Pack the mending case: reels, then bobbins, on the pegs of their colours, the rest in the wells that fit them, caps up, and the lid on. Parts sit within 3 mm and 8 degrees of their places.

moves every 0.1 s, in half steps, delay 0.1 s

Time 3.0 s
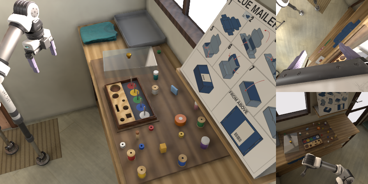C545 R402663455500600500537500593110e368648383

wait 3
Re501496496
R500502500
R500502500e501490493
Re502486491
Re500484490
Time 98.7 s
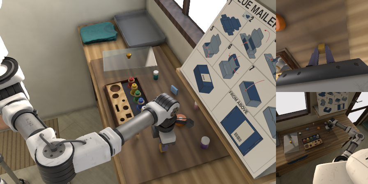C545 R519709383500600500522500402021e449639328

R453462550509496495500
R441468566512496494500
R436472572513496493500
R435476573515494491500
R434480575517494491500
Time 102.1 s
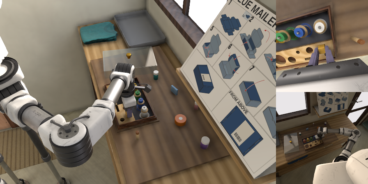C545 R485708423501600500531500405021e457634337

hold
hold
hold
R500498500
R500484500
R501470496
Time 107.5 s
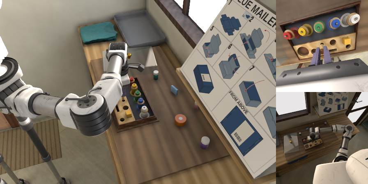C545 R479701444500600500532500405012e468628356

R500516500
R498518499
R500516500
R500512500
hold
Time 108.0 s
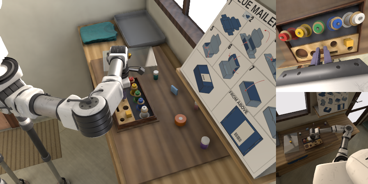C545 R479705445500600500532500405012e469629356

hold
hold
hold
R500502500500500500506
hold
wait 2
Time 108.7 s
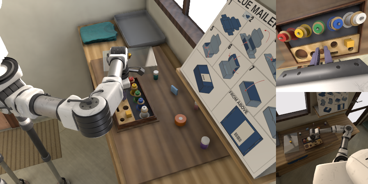C545 R479706444500600500532500405018e469630356

R500490500
R500470500
R508448496
R520428490
R540430481500500497500
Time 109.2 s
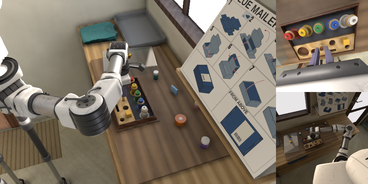C545 R480698444500600500532500405018e468627355

R565450469503500490500
R585478460506500482540
R593502459510500475540e480516461
R595518460511500470540e479524458
R591526462510500467540e478526457
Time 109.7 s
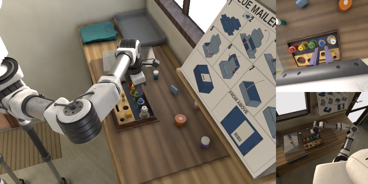C545 R500690435515599505532500405018e462624348

R590530464510502465540e480530461
R590532464510502465530
R591534462510500467500
R589536461511500470500
R585536463509500476500
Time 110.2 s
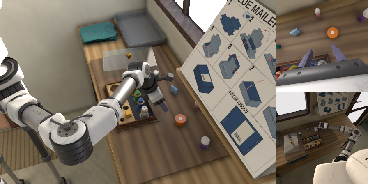C545 R524698425543589514531500405064e457632338

R577534464
R561528471501500496500
R543520481
R524512489
hold
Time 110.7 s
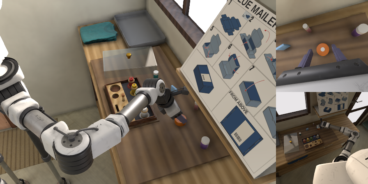C545 R541706418550585516532500405064e457641336

R503500500
hold
R500500500
R499508502
R499522504
R501528506
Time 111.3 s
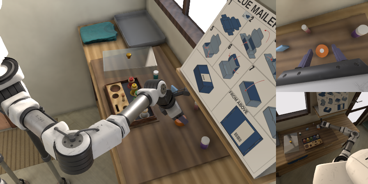C545 R541707417550585516531500405064e457642337

R502524504
R499516502
hold
hold
hold
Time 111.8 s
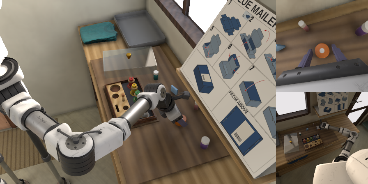C545 R541712418550585516532500405064e458645337

R502500501501500498479
hold
R500500500500500500500
hold
hold
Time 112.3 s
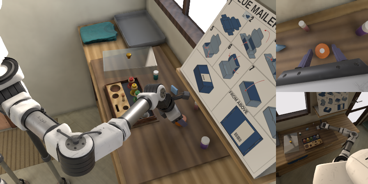C545 R541712418551585517531500405058e458645337

hold
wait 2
R499490502500500500496
R495472503500498500500
R478458516500492500500
R453454534500484500500
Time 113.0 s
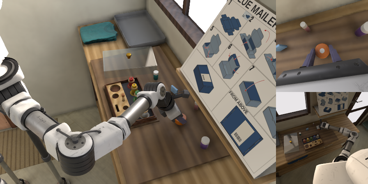C545 R541709419551585517532500405046e458643337

R432456551500478500500
R421464558500474500500
R417468560500470500500e492472497
R416472561499468502500
R418472563500468500500
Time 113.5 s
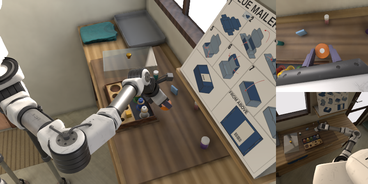C545 R523698431546584527551500414046e455636335

R416472561502466501500
R416472561502466501500
R415476560500466500500
R413486559500468500500
R410500556500470500500
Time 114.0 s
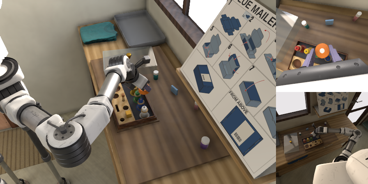C545 R500691448536585540575500434046e456632337

R410514554500472500500
R409524551499474502500
R416532546499478502500
R426538539500484500500
R445540528502492501500
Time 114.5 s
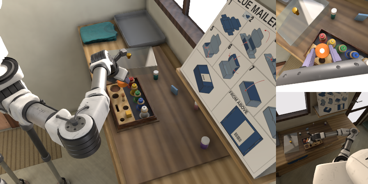C545 R476695462525585547589500454046e462634344

R469536517
R489524507
R496510502
R500502500
hold
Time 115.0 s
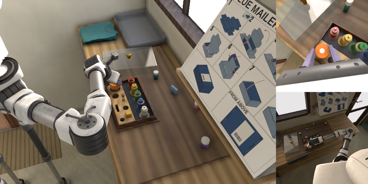C545 R468702466522585548590500457046e466639348

hold
R499504502
R496510502
R497516500
R500518500
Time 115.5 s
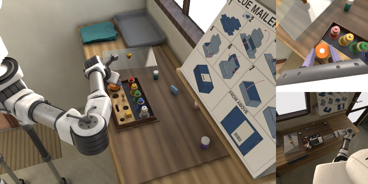C545 R468704466522585548590500457046e466639349

R500518500
R500518500
R500516500
R500512500498500499500
R500508500
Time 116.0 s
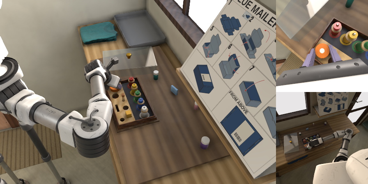C545 R468708466522585548590500457046e467643349

R500504500500500500500
hold
hold
R500502500500500500510
R500502500500500500508
hold
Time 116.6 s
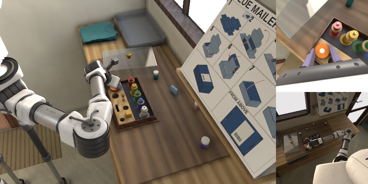C545 R468709466523585548591500458046e467643349

hold
hold
hold
R500490500
R502470501e498472499
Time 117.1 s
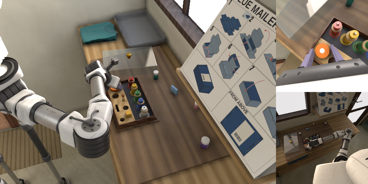C545 R468709466523585548591500457054e467643349

R514450498496494502500
R531436496490482503500
R549442495486472504500
R564458497485468506500
R568476498483468505471
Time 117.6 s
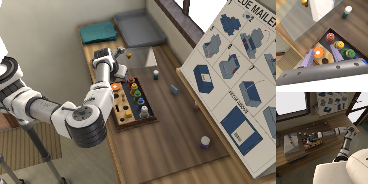C545 R476696465514589544596499471054e465631349

R566490496485468503500
R565498495483468502500
R565504495483468502500
R565506495483468499500
R563508494484468498500
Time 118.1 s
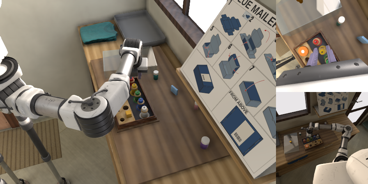C545 R494694464500595532600500500025e470631357

R563510494484468498500
R565512492482468496500
R566512493484468495500
R568512495484468495500
R573512494483468492500
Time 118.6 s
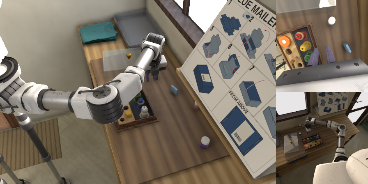C545 R512697462495599516595500530025e475633370

R579516493483468492500
R581518495486470492500
R581522495489472491500
R568522495491480493500
R545522497494490495500
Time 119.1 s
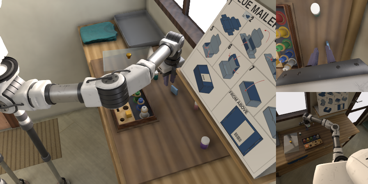C545 R533701461498600502583500555025e479636386

R526516500498496496500
R511508499
hold
hold
hold
R500516503
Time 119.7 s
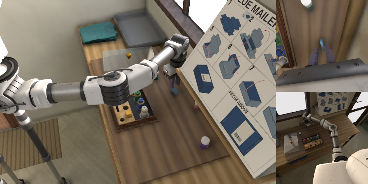C545 R538704461500600500582500558025e480638391

R502532504500498500500
R503534502
R502522501
R500510500
hold
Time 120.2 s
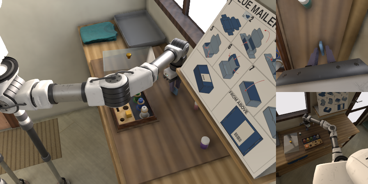C545 R538710461500600500581500558025e480641392

hold
R500500500500500500483
hold
hold
hold
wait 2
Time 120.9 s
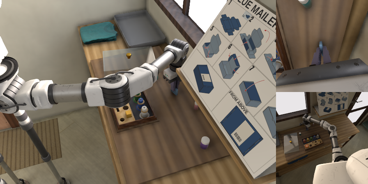C545 R538710461500600500581500559008e480641392

R498492499500500500497
R494478498
R476462489499502502500
R447454476498506506500
R426452468497508510500
R414456463497510513500
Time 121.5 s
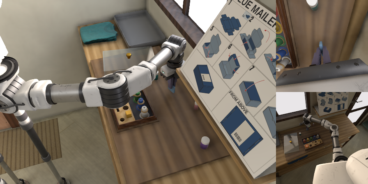C545 R532704459499600500582501557008e479637386

R408460461498512516500
R407462460498512519500
R407462460498512519500
R405464459498514519500
R402470459498514519500
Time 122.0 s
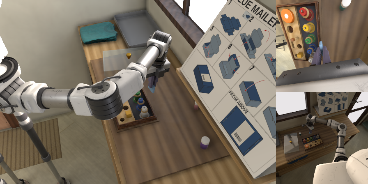C545 R508693448485599499587514548008e474629369

R401478461498514519500
R402492459498514519500
R405510459499512517500
R419536467500510516500
R443558478502510514500
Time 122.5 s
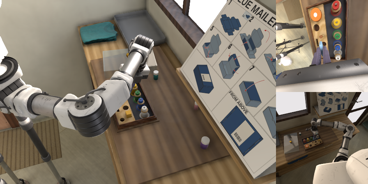C545 R483689437470595500589528536008e467627353

R467562487500508510500
R487548494
R496530499
R500514500502500501500
hold
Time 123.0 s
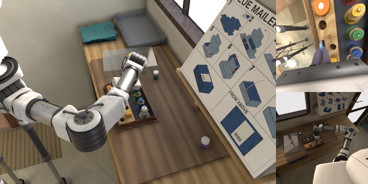C545 R474702434464593502589534532008e465634348

hold
hold
R500504500
R501510498501502498500
R501512498
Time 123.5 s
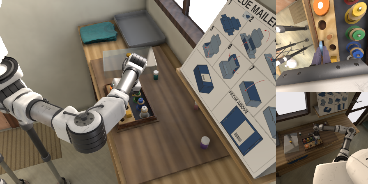C545 R474703434463593503588534532008e465635348

R500510500
R503506500
R504502498500500497500
R501502496503500490500
R497502495504502478500
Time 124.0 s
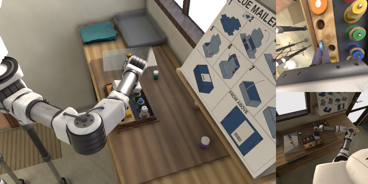C545 R474705433465594504589532531008e465636347

R495504496502502468500
R494504498497500465500
R494508501493500464500
R494510501492500465500
R496512502494500478500
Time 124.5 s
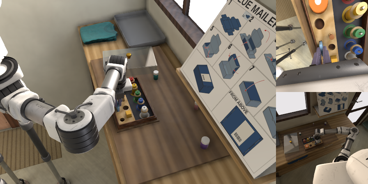C545 R473706433494600503595504531008e461629344

R499512502
hold
hold
hold
R500500500500500500506
hold
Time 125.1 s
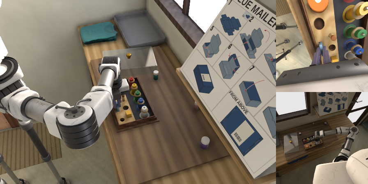C545 R472708433501600501595499531008e462626345

hold
hold
R499490502
R500468503
R513450515
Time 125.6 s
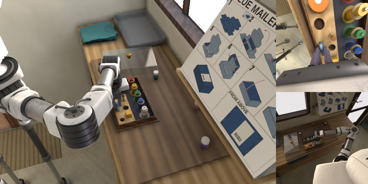C545 R472706433501600501595499531014e461626345

R532444538
R550454560499500502526
R563470575
R568486582
R570496583
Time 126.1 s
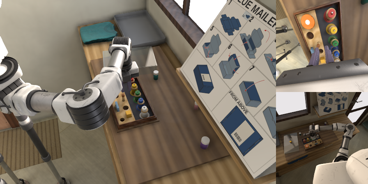C545 R484695447500600501595500531027e467622356

R571504584
R571508584
R571512584
R571512584500500500500
R569516580
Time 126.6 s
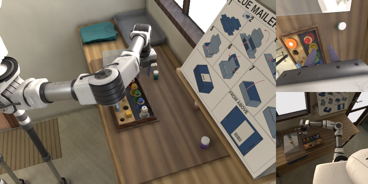C545 R503696470500600500595500531040e476626381

R563518575
R551522561
R536522538
R521518519
R509508507
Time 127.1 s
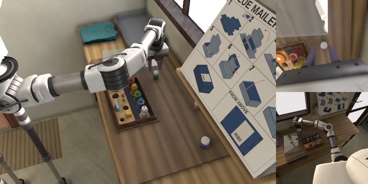C545 R516701486500600500595500531040e479634403

hold
hold
hold
R503512500
R504526501
R503532500
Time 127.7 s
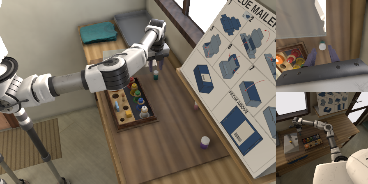C545 R517702486500600500595500531040e479635404

R500530500
R500522500
R500514500
hold
R500502500
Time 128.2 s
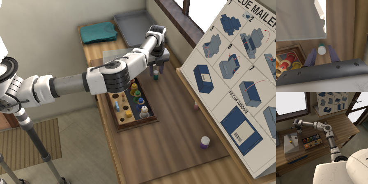C545 R518709486500600500595500531040e479638405

R500500500500500500482
hold
hold
hold
R500496500500500500496
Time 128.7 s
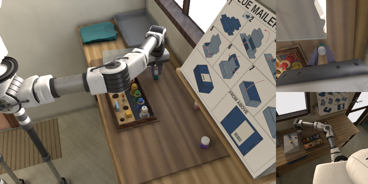C545 R518709486500600500595500531024e479638405

R500482500
R498462496
R488440483
R476426466
R462434448
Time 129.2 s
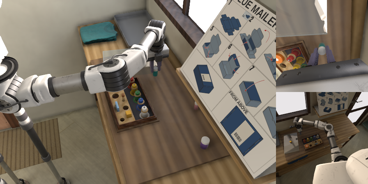C545 R516700484500600500595500531024e479634402

R453448433
R448464424
R445476418
R443486417499498502500
R443492417
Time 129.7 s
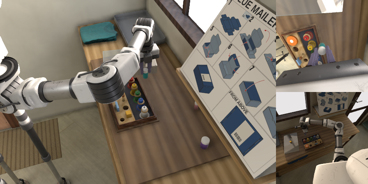C545 R503689465501600500595499531024e476624381

R443498417
R443506417
R443516417
R447526422
R457542435
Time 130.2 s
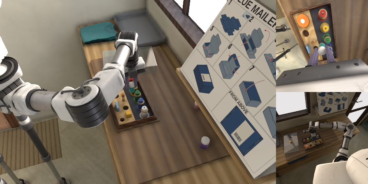C545 R487690443500600500595500532024e467620357

R469552452500500500500
R483548474
R493536489
R498520499
R500506500
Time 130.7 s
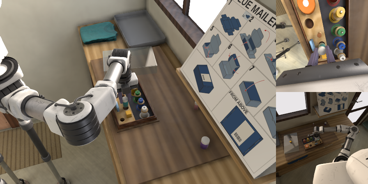C545 R481701434500600500595500532024e462624347

R500500500
hold
R500500500
R500502500
R501506498498500499500
R501510498
R500512500
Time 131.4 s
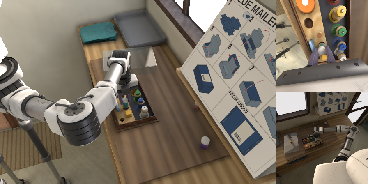C545 R482702434500600500595500532024e462625347

R500516500
R500518500
R500516500
R500510500
R500506500
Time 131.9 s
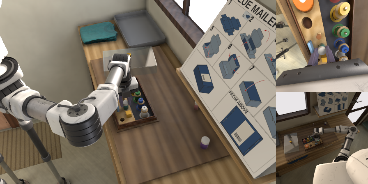C545 R482706434500600500595500532024e463627347

hold
hold
R500500500500500500510
R500500500500500500506
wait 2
R500496500
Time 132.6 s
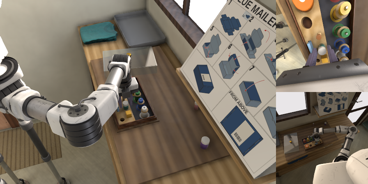C545 R482707434500600500595500532034e463627347

R500480500
R503460500
R513436500496494499500
R530422498490486497500
R554428499487482494500
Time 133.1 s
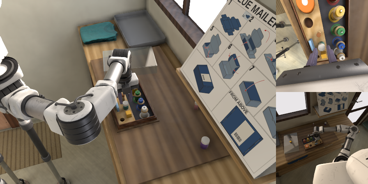C545 R483699433501600499594500533030e462623347

R577444499484478495504e520498536
R595466499481476492500e529514543
R602484499480474490500
R604496500481474488500
R604506500483474486500
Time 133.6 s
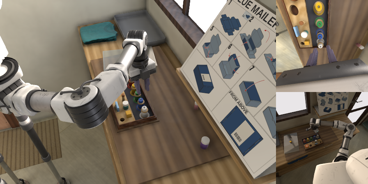C545 R504686433509598484585501552031e467620358

R604512500482472484500
R604516500482472484500
R606518502485472483500
R608520501486474482500
R606524502486474482500
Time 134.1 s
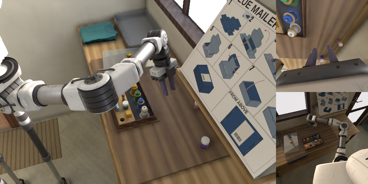C545 R532688434526593474569500572034e472622370

R603528502488476483500
R593536502491480485500
R577542502493484489500
R549540503496490492500
R524534501
